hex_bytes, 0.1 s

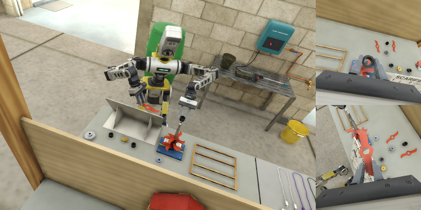R 45 822 924, 44 87 -24, -48 0 -87, 22. L 311 837 850, -22 68 -70, -96 0 29, 32. Base. Camera 1169, 12 66 74, 98 -18 0

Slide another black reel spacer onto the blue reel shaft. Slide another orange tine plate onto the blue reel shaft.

800800800800800800FFC7D980481F800800800CBD800800800
